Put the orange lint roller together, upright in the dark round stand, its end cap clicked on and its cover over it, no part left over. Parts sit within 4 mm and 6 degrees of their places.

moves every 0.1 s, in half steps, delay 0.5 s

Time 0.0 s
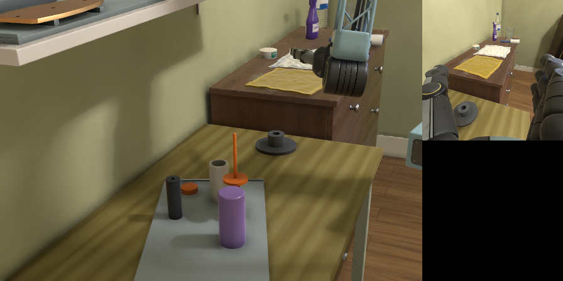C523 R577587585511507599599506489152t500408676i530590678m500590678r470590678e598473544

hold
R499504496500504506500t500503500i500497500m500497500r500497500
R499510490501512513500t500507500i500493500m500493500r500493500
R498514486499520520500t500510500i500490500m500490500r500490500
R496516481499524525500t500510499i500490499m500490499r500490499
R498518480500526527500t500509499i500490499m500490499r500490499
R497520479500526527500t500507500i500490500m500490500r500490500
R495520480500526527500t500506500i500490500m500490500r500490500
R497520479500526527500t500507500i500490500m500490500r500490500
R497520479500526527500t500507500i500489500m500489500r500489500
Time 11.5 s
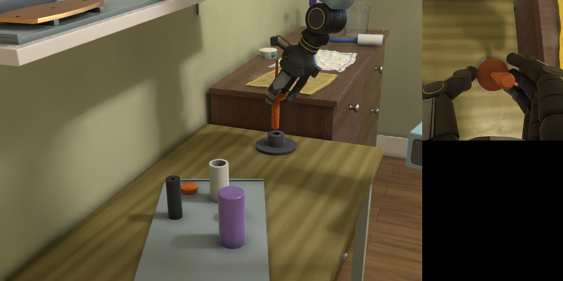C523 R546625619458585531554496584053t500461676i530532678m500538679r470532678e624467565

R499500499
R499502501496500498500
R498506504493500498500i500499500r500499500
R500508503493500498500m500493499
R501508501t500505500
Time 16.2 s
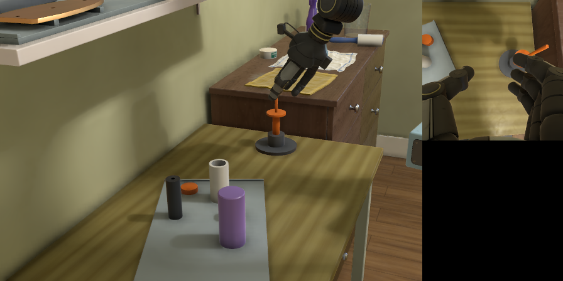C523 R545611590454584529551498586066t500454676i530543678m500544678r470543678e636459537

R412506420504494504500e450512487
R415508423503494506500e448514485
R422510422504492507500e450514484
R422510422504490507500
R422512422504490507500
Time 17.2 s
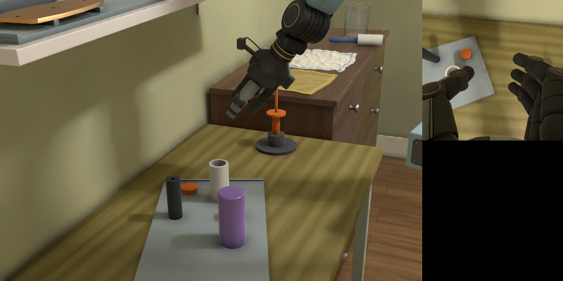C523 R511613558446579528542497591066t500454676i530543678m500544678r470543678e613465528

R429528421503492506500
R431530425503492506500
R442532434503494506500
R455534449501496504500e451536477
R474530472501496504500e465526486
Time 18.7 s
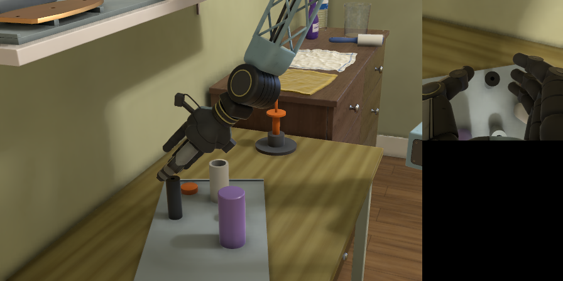C523 R474630519434571525529494595066t500454676i530543678m500544678r470543678e581484514

R501550501t500512500i500489500m500489500r500489500
R500550500t500512500i500489500m500488500r500489500
R500546500t500512500i500488500m500488500r500488500
R501540501t500502499i500499500m500499500r500499500
R501528501t500505498i500499499m500498499r500499499
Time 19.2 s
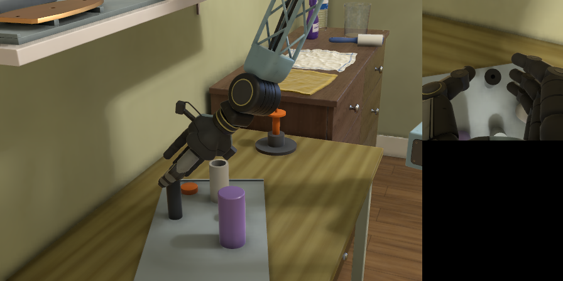C523 R475637519434571525529494595056t500459676i530537678m500538678r470537678e575488516

R500518500t500507497i500499499m500497498r500499499
R501508499i500497499m500495498r500497499
hold
Ri500498500m500493499r500498500
hold
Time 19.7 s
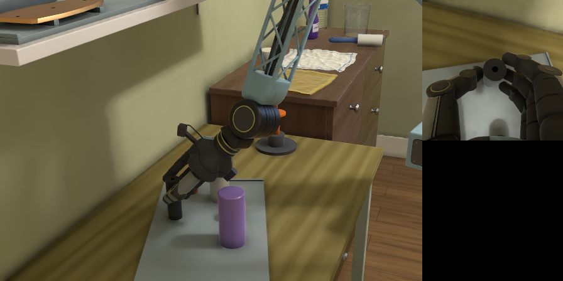C523 R475649519434571525529494595031t500472676i530524678m500526679r470524678e568495517

R499500501
R499490501
R500476500
R504450502
R508426506
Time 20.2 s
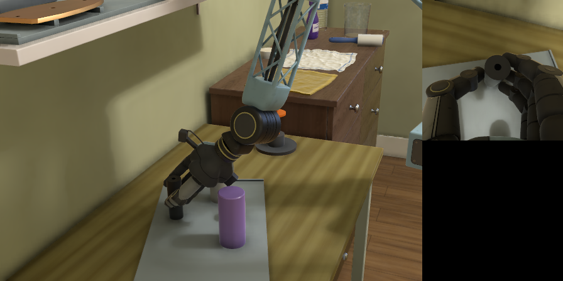C523 R475651519434571525529494595029t500475675i530522677m500527678r470522677e567497517

R521410516500502500500
R536406527
R551414540500502500500
R563428553499504499500
R571444562
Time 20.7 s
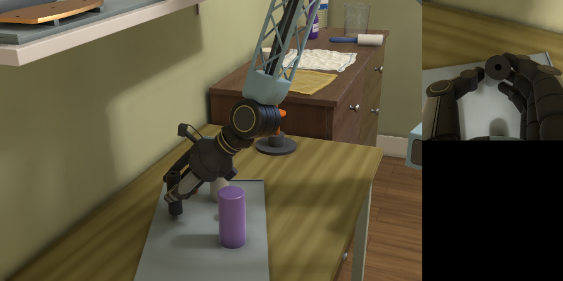C523 R475646519434571525529494595029t500475675i530522677m500527678r470522677e570493517

R575456566500502500500
R578466572500502500500t500504500i500499500m500492498r500499500
R576472576500504500500
R575476578
R573478579501504499500t500506499i500499500m500492498r500499500
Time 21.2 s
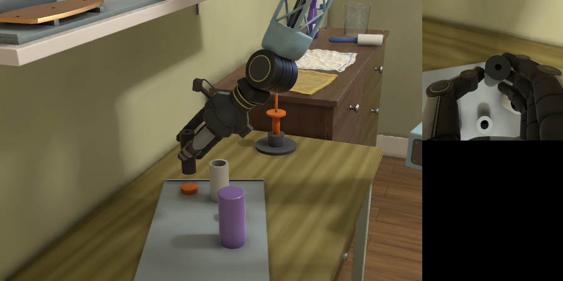C523 R488621529434571525531495595029t500475675i530522677m500527678r470522677e596473522

R571478582
R566476583500504500500
R562476584i500499500m500491498r500499500
R558474586
R552476583500502497500e551488502
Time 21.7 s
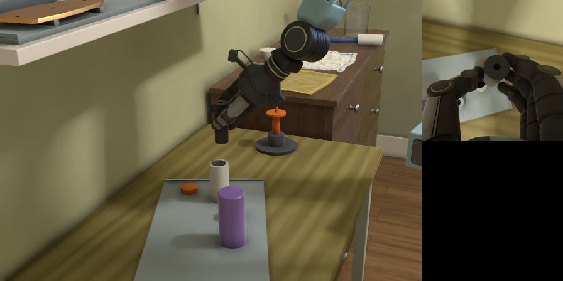C523 R508613549435571527533495594029t500474676i530521677m500527678r470521677e615464532

R547474580501504499500e543490493
R541474574500504500500e538492497
R540476572
R536476571501502499500
R530478565501502499500
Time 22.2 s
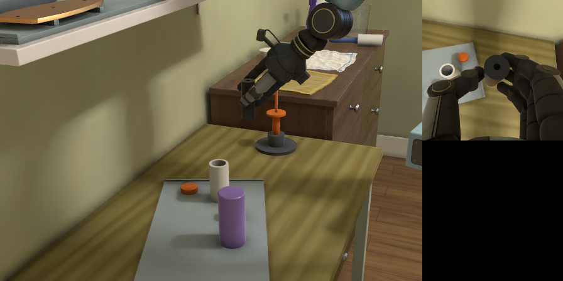C523 R525606572435571528535495594029t500475676i530520677m500527679r470520677e632460536

R526478560
R526478560500502500500
R526478560
R525480559t500507498i500499500m500490497r500499500
R523480560
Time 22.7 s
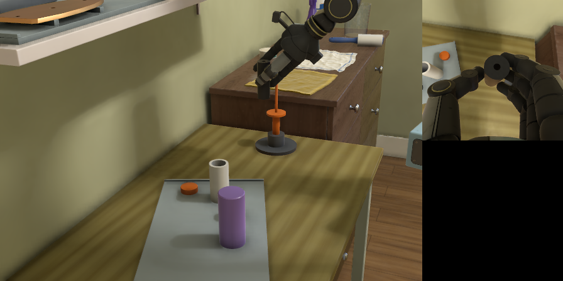C523 R536600592436571530537494593029t500475676i530520677m500527679r470520677e641458537

R522482559500502500500
R521488555
R515494546
R509506527
R504510510
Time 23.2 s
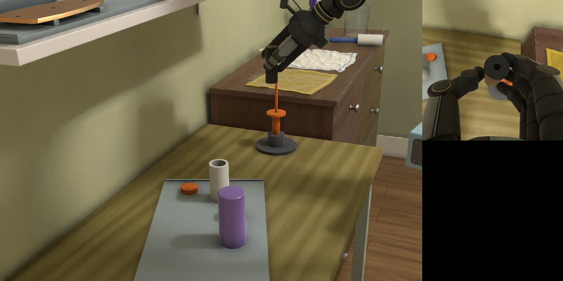C523 R542594608437571530538495592029t500475676i530519677m500527679r470519677e645458539

R501506501
hold
hold
hold
R500504500
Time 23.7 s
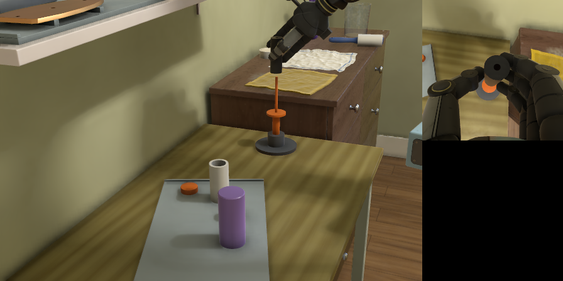C523 R546593620437571530539495592028t500475676i530519677m500527679r470519677e644458543

R501510499499500499500
R501514499
R500516500
R500522500
R500528500
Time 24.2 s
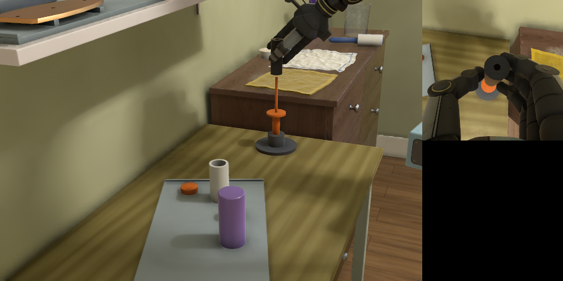C523 R546593620437571531539495592028t500475676i530519677m500527679r470519677e644458543

R499540499
R500554497
R501568501
R501572501
R500568500
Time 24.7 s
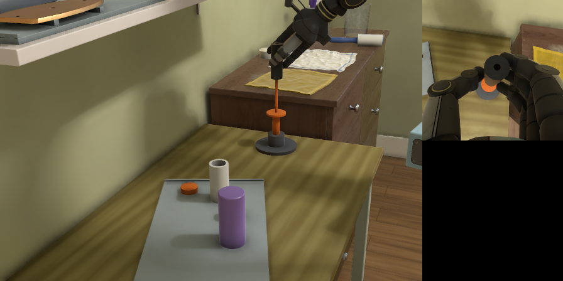C523 R546598620437572530539495592028t500475676i530519677m500527679r470519677e642459546

R501560499
R501544499
R501528499
R500512500
R500504500
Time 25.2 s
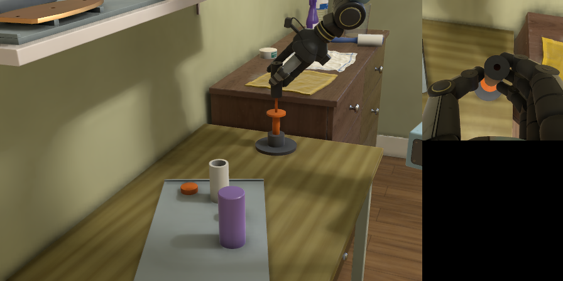C523 R546615620437572530539495592028t500475676i530519677m500527679r470519677e627465559

hold
hold
R500500500t500505499m500492498
R500502500t500502500m500497499
Rt500499500m500501500
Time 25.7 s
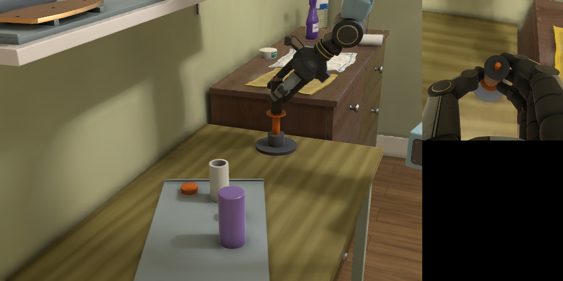C523 R546623620437572530539495592028t500475676i530519677m500527679r470519677e620468563

Ri500501500r500501500
Rt500499500i500502500m500501500r500502500
R500498500t500499500
R504490499t500497500i500504500m500503500r500504500
R510478496t500493499i500509500m500506499r500509500
R519456494t500491500i500512501m500508500r500512501
R523436492500498500500t500489500i500514501m500509500r500513501
R519422488t500488500i500513501m500510500r500513501
R509422481499498499500t500488500i500513500m500511499r500513500
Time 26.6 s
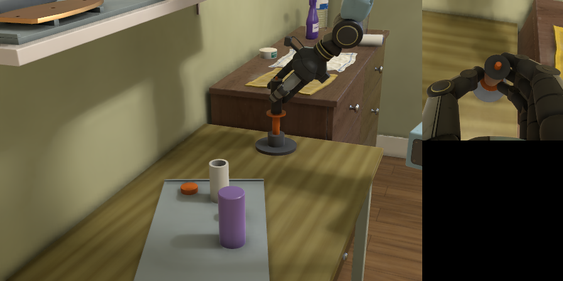C523 R546624619437572530539495592032t500473676i530520677m500529679r470520677e620468563

R490438463t500488500i500512500m500511500r500512500
R471458445501496499500t500490500i500509500m500508500r500510500
R455478428m500504500r500506500
R444492416499496499500i500503500m500501500
R445502417497496500500m500499500
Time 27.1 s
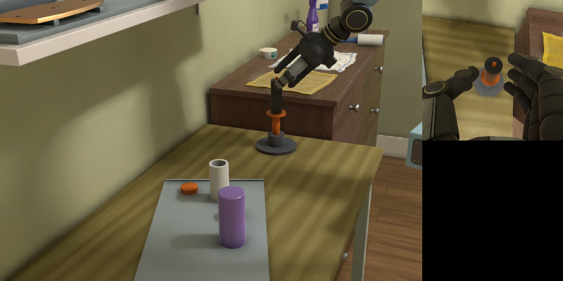C523 R551608617437572530538495592058t500460676i530538678m500541678r470538678e639460549

R449510425500496500500
R453514429500496500500
R454516430499496499500
R456516432499496499500
R454518430499494501500
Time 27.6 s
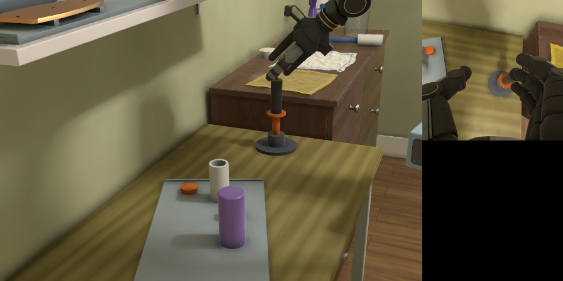C523 R543600601437573528536494593078t500449676i530548678m500550678r470549678e643458540

R452522427499494501500e462508503
R449526422499496499500e456512508
R446530419499496499500e446514504
R444532413500494500500
R444536413500494500500
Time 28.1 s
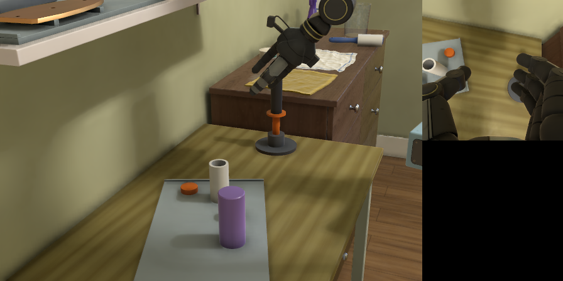C523 R529604580437573525532495595078t500449676i530549678m500550678r470549678e633459537

R445542417
R446548422497496500500
R453554429
R465556445500496500500
R479548465
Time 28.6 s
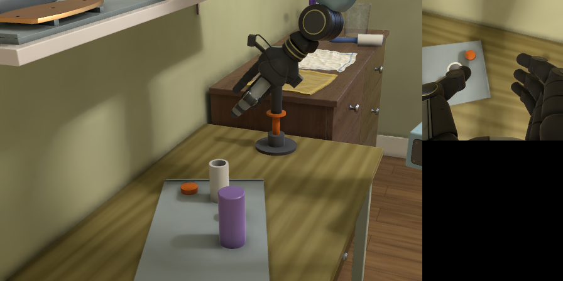C523 R515612557436574522527495596078t500448676i530549678m500549678r470549678e618463535

R492536486
R499522499499498501500
hold
hold
R501498499
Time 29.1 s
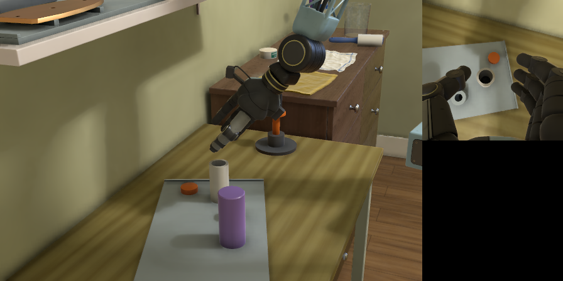C523 R502626539436574520525495597078t500448676i530549678m500549678r470549678e598472532

hold
R500512500t500503500i500497500m500497500r500497500
R500530500t500507500i500493500m500493500r500493500
R500548500t500510500i500490500m500490500r500490500
R500558500t500512500i500489500m500489500r500489500
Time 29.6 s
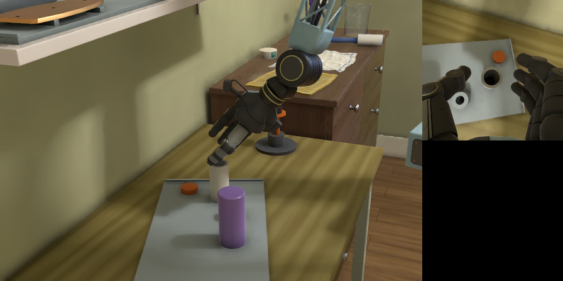C523 R502630538436574519524496597078t500448676i530549678m500549678r470549678e595474533

R500562500t500512500i500488500m500489500r500488500
R500560500t500512500i500488500m500488500r500488500
R503548500t500504500i500498500m500498500r500498500
R503534500t500504499i500498499m500497499r500498499
R501520501t500508498i500497499m500495499r500497499
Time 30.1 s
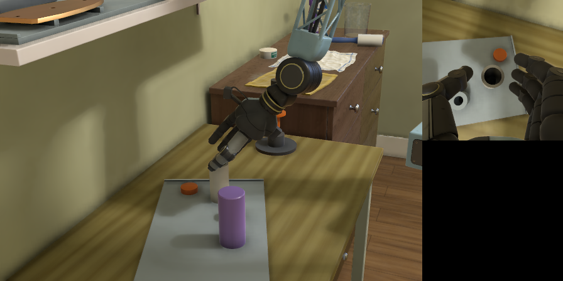C523 R502637538436574519524496597063t500455676i530542678m500542678r470542678e586480536

Rt500512497i500494499m500492498r500494499
Rt500511497i500495499m500492498r500495499
Rt500511497i500495499m500489498r500495499
Ri500496499m500487497
R500494500i500496499
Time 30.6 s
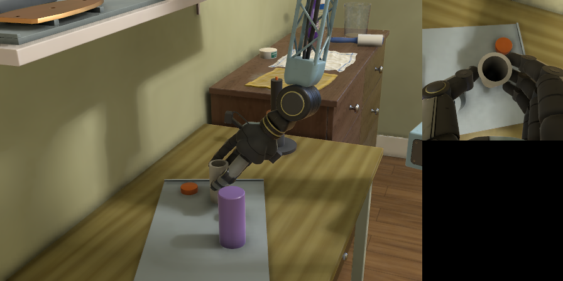C523 R502650538436574519524496597045t500465676i530532678m500534678r470532678e577488539

R500484500t500510497m500487497
R506464500500502500500r500498500
R517440503500504500500
R532422511500506500500
R547414524500508500500
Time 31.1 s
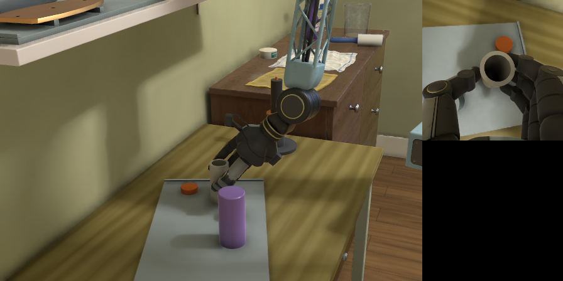C523 R502651538436574519524496597040t500470675i530526677m500533678r470526677e576488539

R554416537500510500500
R556422552500510500500
R554428564501512499500
R551434573501512499500
R548440578500512500500
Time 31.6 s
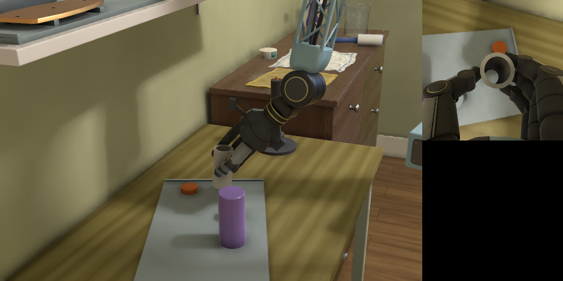C523 R506639539436574521526496596040t500470675i530525677m500533678r470525677e588479537

R546446585499514499500
R543448588500514500500
R542452589501512499500
R540456593501512499500
R539458595500512500500
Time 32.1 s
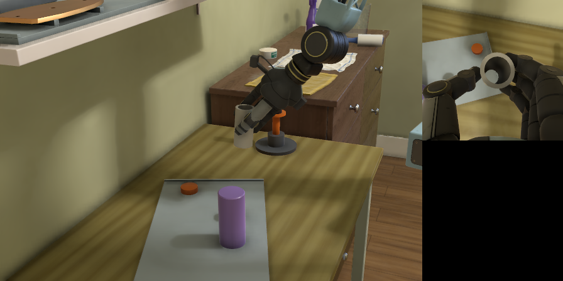C523 R520618554438574527535495593040t500470675i530525677m500533678r470524677e616464535

R539460595500512500500
R537462596500512500500
R533468592501510499500
R530476579501508499500
R526480569500506500500
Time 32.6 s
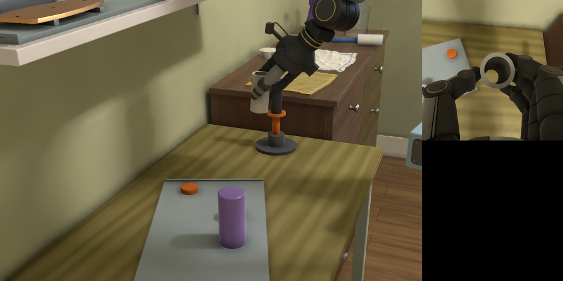C523 R533603580442574534547496588040t500470675i530525677m500533678r470524677e638458535

R522484559500506500500
R517490547
R513496534503502500500
R512496533501502501500
R510494532
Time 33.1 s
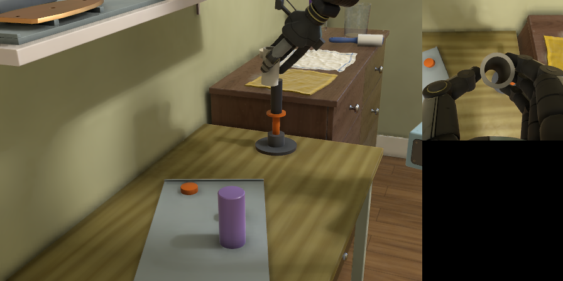C523 R541594604446575539554496584040t500470675i530525677m500533678r470524677e645457535

R512502530500502500500e497502511
R509510524e491502514
R502518511e487502515
R503520506e484502512
R503514500t500510498i500498500m500486497r500498499e487502507
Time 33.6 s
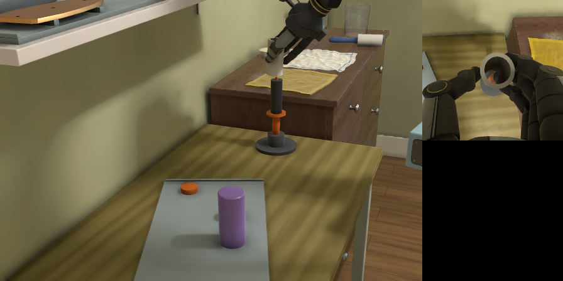C523 R545592615447574541557495582040t500470675i530525677m500533678r470524677e646457538

R500504500e496500501
hold
hold
R500502500496500496500
R499502501493500493500
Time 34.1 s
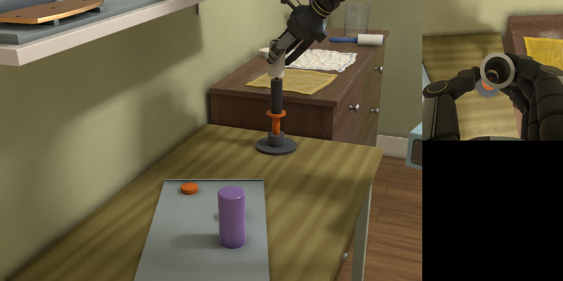C523 R546596619447574541557495582040t500470675i530525677m500533678r470524677e642458542

R499502501
R499506499
R500506497
R500508500
R501508501499500499500
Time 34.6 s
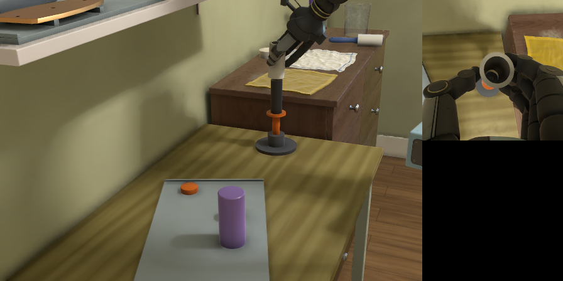C523 R546596619448575541557495582039t500470675i530525677m500532678r470524676e642458542

R500510500
R500512500
R501516499
hold
R500508500
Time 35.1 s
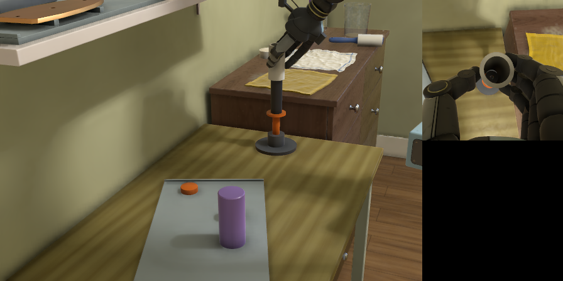C523 R546598619450577539557496582039t500470675i530525677m500532678r470524676e641459544

R499506499500500500500
hold
hold
hold
hold
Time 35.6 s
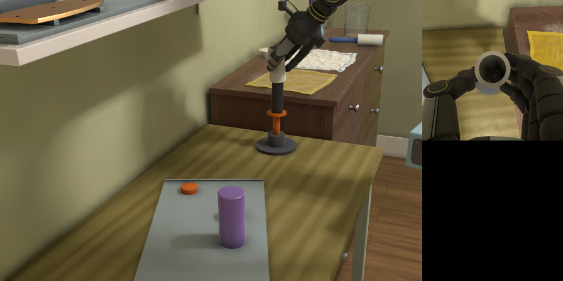C523 R546600619450578539557495582039t500470675i530524677m500532678r470526677e640459545

hold
R501504501
R505502506
R505502509
R507502510
R504506507
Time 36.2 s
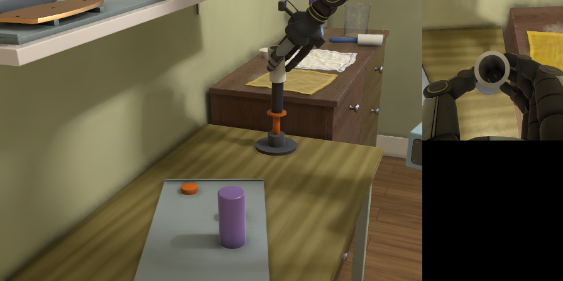C523 R546600619450577539557495582039t500470675i530524677m500532678r470526677e639459544

R503512503
R500518500
R501522501
R501518501
hold
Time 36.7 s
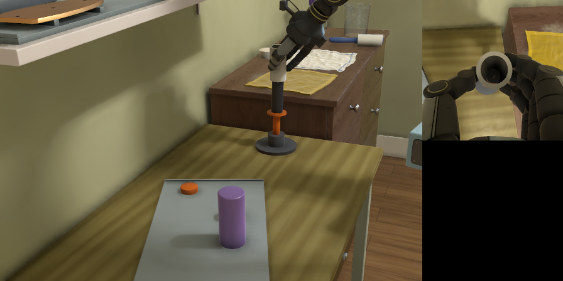C523 R547600621450577539557495582039t500470675i530524677m500532678r470524676e641459546

hold
hold
R501504504
R504502507
R505500509
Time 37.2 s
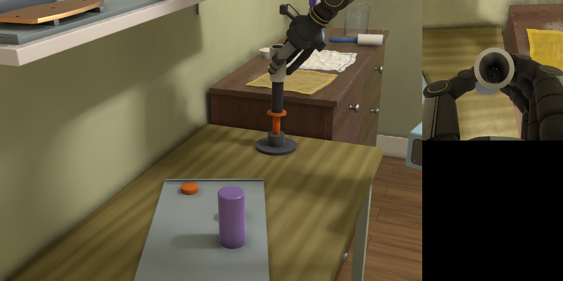C523 R547603621450577539557495582039t500470675i530524677m500532678r470524676e638460547

R505500509
hold
hold
R503504503
R503506503
hold
